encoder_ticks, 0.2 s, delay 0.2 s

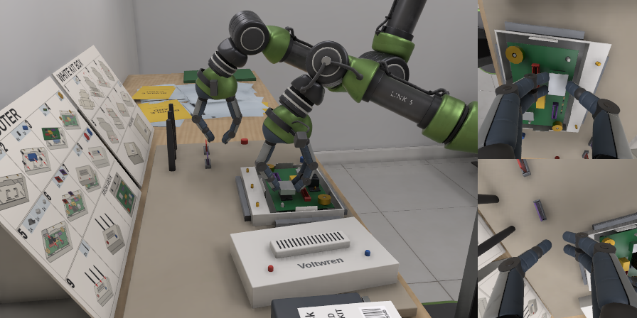R joints -12 13 102 -15 -78 -159, 587 -145 108, -1 0 -100, -98 20 1, 17, tips 0 -18 145, 12 17 147, -12 17 146. L joints -29 -1 112 -19 -77 -152, 470 41 69, -1 0 -100, 100 0 -1, 23, tips 0 21 145, 12 -20 146, -12 -20 146. Torso joints 595. Base. Camera 643 804 435, -10 -92 -38, -99 11 -1
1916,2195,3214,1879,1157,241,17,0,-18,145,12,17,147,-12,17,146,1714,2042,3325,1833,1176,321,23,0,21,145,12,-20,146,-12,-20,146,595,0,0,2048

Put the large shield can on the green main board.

1916,2195,3214,1879,1157,241,17,0,-18,146,12,17,147,-12,17,147,1716,2039,3323,1842,1185,310,9,0,13,143,12,-12,144,-12,-11,144,595,0,0,2048
